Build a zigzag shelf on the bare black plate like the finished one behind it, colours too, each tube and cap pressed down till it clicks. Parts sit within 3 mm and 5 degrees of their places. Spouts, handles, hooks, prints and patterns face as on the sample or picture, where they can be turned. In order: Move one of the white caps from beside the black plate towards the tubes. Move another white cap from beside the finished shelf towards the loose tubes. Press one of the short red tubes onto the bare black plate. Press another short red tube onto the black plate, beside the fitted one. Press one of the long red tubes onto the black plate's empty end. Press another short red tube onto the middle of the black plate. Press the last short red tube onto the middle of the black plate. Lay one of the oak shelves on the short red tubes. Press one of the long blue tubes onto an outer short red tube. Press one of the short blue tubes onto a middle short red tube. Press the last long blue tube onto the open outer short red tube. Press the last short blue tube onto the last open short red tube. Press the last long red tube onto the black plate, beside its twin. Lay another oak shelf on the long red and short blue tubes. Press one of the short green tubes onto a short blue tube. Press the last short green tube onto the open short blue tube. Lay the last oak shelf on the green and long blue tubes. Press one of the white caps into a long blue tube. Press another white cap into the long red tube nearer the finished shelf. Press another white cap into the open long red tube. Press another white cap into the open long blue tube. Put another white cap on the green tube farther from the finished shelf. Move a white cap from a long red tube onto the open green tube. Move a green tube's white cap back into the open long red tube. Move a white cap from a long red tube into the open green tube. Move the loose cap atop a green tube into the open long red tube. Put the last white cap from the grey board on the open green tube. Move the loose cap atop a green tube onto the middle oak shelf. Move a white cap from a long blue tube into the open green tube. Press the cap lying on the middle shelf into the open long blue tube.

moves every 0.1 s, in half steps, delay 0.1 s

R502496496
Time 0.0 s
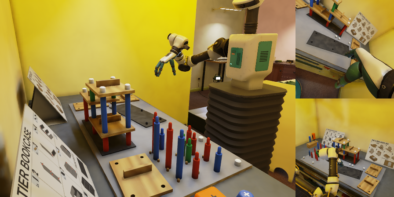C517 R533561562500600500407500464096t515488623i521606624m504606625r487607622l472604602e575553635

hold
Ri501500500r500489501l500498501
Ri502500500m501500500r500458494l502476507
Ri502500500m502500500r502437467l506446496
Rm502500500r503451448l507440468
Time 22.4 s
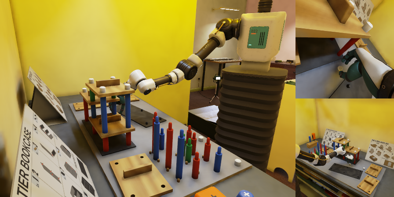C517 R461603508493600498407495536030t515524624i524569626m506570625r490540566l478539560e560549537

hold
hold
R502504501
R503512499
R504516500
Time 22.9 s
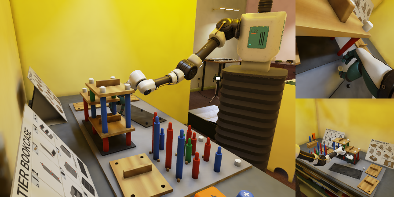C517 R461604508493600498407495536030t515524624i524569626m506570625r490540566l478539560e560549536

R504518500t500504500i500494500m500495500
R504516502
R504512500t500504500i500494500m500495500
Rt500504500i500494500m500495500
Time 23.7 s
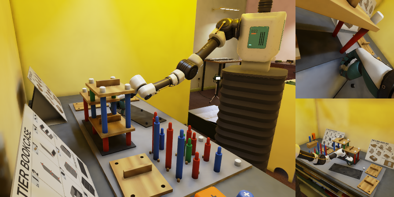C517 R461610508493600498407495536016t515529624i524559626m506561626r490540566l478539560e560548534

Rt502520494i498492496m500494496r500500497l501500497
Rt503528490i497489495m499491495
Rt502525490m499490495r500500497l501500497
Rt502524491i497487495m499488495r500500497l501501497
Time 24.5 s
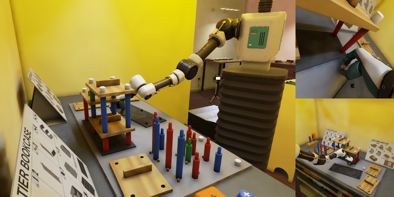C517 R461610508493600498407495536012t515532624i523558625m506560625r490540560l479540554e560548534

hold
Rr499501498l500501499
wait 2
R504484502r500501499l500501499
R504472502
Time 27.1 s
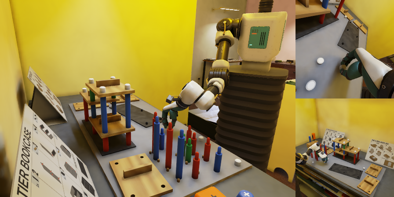C517 R529606465495600499444498583012t514532624i523558625m506560625r490543556l478541551e597555506

Ri498488496
hold
hold
hold
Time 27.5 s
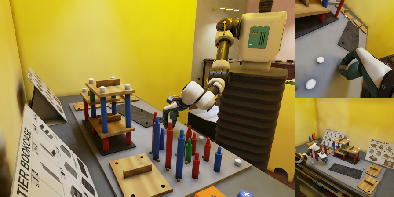C517 R529606465496600499444499583012t514532624i523558626m506560625r490543556l478541551e597555506

hold
R500498500
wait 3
R503502499503502499500
R502508496505502498500
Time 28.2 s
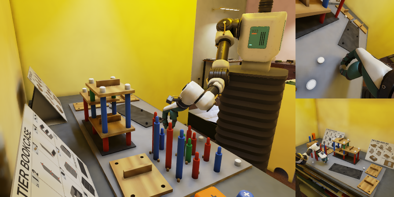C517 R529606465496600499444499583012t514532624i523558626m506560625r490543556l478541551e597554506

R501512498
R500510500501500498500
R504508502
Rt502518494i499491497m500490496
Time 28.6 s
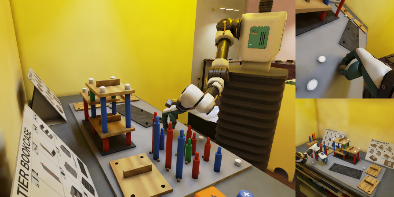C517 R529609464497600501445497583012t514532624i523558626m506560625r490543556l478541551e595552504

R504500500t500506499i500497499m500497499
Rt500499500i500501500m500501500
Rt500497500i499503500m500503500
Rt500496500i500505500m500505500
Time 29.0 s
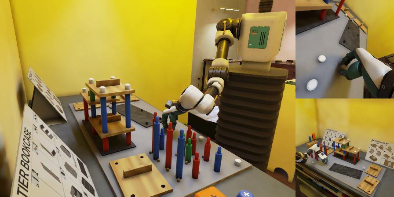C517 R529610464497600501445497583014t514530624i524559626m506561626r490543556l478541551e595552504

Rt501492500i500512500m500509500r500498504l500500503
Rt501495500i500509500m500506500r500499503l500499503
R502496501t501498500i500505500r500498507l501498506
Rr500500504l500499503
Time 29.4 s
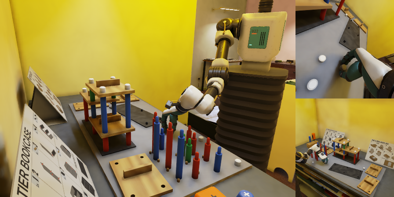C517 R529610464497600501445497583030t515524624i524569626m506569625r490542559l478541553e595552504

Rr500500504l500500503
Rr500500502l500500502
R502494501r500500502
R502492501
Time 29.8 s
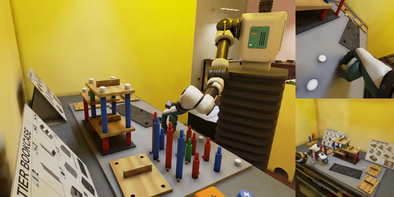C517 R529610464497600501445497583030t515524624i524570626m506570625r490541564l478540558e595552504

R502484501r500499501l501500501
R504476502r500499501
R503464499500496500500r500499501
R502456496500490500500l500499501
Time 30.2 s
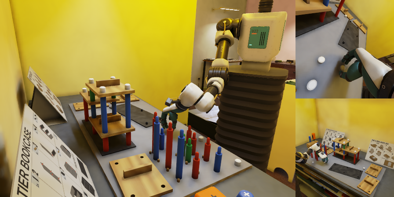C517 R529607464497600501444497583030t515524624i524570626m506570625r490540565l479540559e595553504

R499456493498480499500
R497462492499472497500
R495470488499466497500
R495476488499464497500
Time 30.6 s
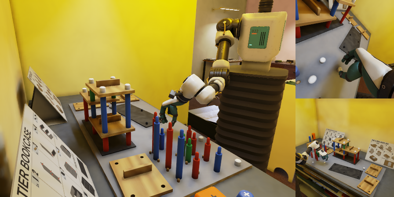C517 R528598463499600500432499573030t515524624i524570626m506570625r490540566l479539560e597554506

R496480486499462497500
R498482487499462497500
R498484487499462497500
R498484487498464499500
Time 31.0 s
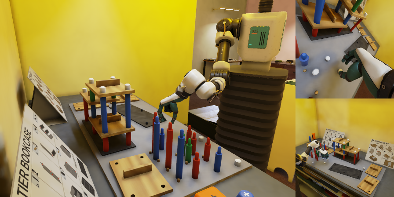C517 R527595460501600500414501551030t515524624i524570626m506570625r490540566l479539560e599557508

R498486487498464499500
R500488487499462497500
R500486487498462499500
R500486487498462499500
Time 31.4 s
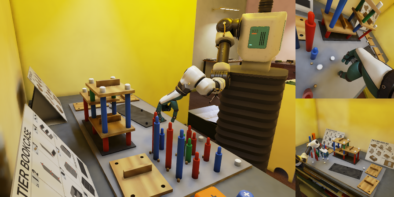C517 R526593457503600499403503526030t515524624i524570626m506570625r490540566l479539560e600559510

R502488488498464499500
R505488487498464499500
R507488488498462499500
R507488488500462500500
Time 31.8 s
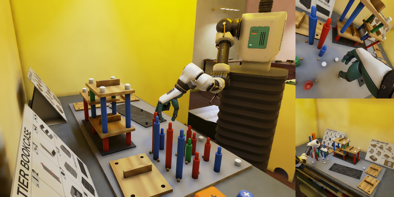C517 R526591454504600499400504498030t515524624i524570626m506570625r490540566l479539560e601561513

R507488486500462500500
R510488485498464499500
R515488485497464501500
R516490486499462502500
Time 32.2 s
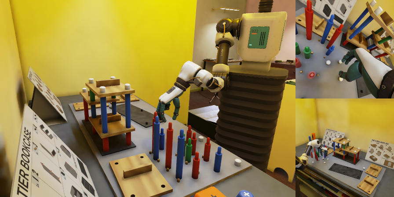C517 R527589451505600500404505471030t515524624i524570626m506570625r490540566l479539560e601562514

R517490484499462502500
R517490484499462502500
R519490485499462502500
R519488485499464502500
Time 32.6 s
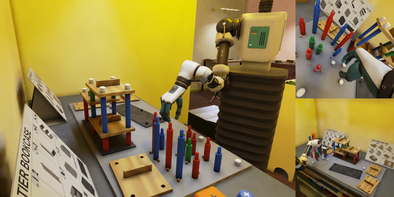C517 R530588447503600501417503445030t515524624i524570626m506570625r490540566l479539560e601563516

R522490484500464500500
R522490484498462499500
R524490485497462501500
R524490485499462502500
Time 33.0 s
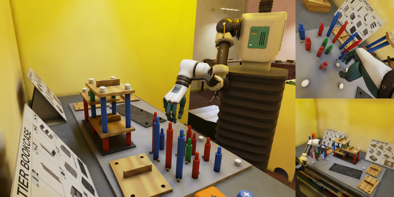C517 R534586444503600501435502424030t515524624i524570626m506570625r490540566l479539560e601563516

R525492486499462502500
R524492485499464502500
R525492486497464501500
R525492486498462499500
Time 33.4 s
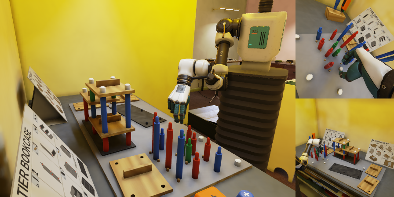C517 R539585441501600501458501409030t515524624i524570626m506570625r490540566l479539560e600563516

R526494489500462500500
R526496489500464500500
R525498491497468501500
R522498493497472501500
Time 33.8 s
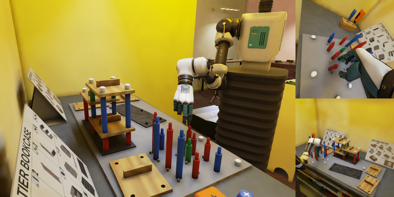C517 R544585438501600500484501401030t515524624i524570626m506570625r490540566l479539560e598562515

R515498497500480500500
R510498498500488500500
hold
R504498502500498500500
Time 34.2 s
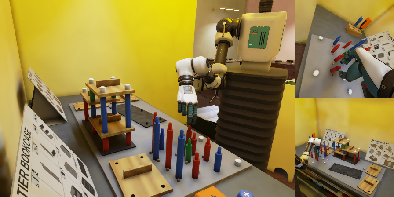C517 R547585437500600500497500400030t515524624i524570626m506570625r490540566l479539560e597561515

hold
hold
R504508500t500504500i500496500m500496500
R504518500t500505499i500496499m500497499l500500499
R504528500t500503500i500497500m500497500l500501500
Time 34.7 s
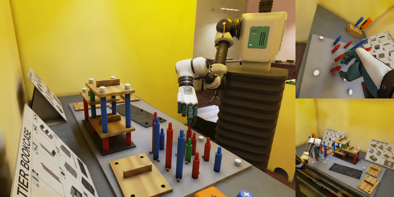C517 R547587438500600500498500400026t515526624i524568626m506568625r490540566l479539560e597561516

R503532499t500504499i500497499m500498499r500500499l500501499
R502528501t500502500i500496500m500496500r499500500l501500500
R504520502t500503500i500495500m500496500
R504508502t500502501m500496501r500500501
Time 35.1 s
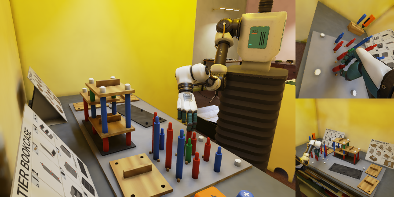C517 R547593437500600500498500400018t515530624i524563625m506564625r490540566l479539559e598563517

Rt500502500i500495500m500496500
Rt500503500i500495500m500495500
Rt500504500i500495500m500495500
Ri500495500m500495500
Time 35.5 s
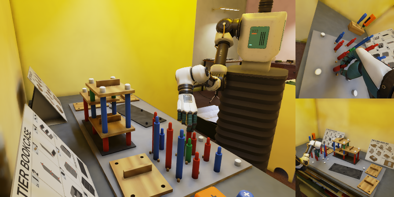C517 R547594438500600500498500400010t516533624i524557625m506558625r490540566l479539560e598563517

Rt499504500i500495500m500495500
Rt499500500i500495500m500495500
Rt500504499i499498499m500498499
Rt501511497i498497498m500497497r500501498l500500498
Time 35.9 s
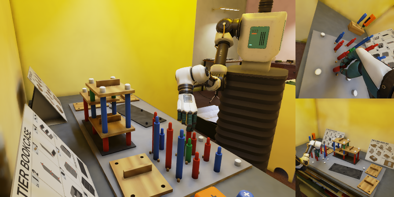C517 R547594438500600500498500400004t515534625i524553626m506554626r490540566l479539560e598563517

Rt502514496i498497498m500496497r500500497
Ri499495498r500500497l501500497
Rt501512496i499493497m500493497r500500497
R503494499i499492497r500500497l501501497
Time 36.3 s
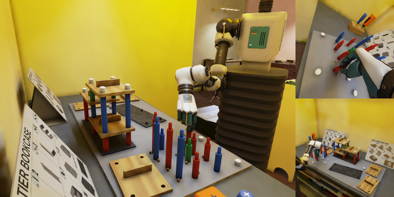C517 R547594438500600500498500400002t516537624i524554625m506555625r490540563l479539557e598563517

R503486499r500500497
R502474501t501513496r500500497l500500498
R500458504i498494498m499492496r500500497l500500498
R493448514t501513495l500500498
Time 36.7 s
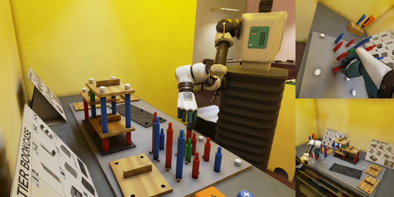C517 R547591438500600500498500400002t516537624i525552625m507555625r490540560l479540554e598563517

R475448534r500501498l500501498
R458454555
R444470572500502500500i498493497l500501499
R437486582r499501499l500501499
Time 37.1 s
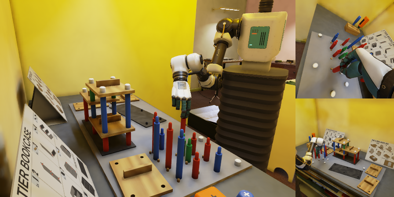C517 R540581446500600500498500400001t516537624i524553625m507555625r491541557l479541552e591562521

R434496587
R437500586500502500500
R437504586t501514495r500502499
R437504586501502498500
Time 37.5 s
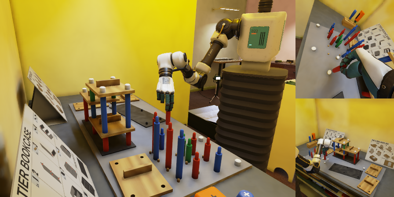C517 R525581464500600500496500400001t516537624i524552625m507554625r490542557l478541551e577562539

R438504587501504498500
R438504587t501515495m499491496
R440504588500502500500
R440504588500504500500
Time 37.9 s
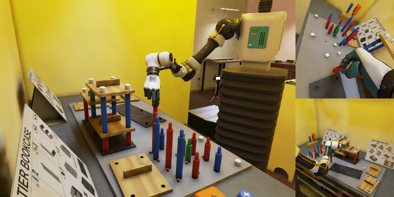C517 R511583483501600500494500400001t516537624i524552625m506554625r490543556l478541551e564556561

R440506588501504498500i497493497
R441504591501504498500
R444502590501506498500
R445502593502506501500
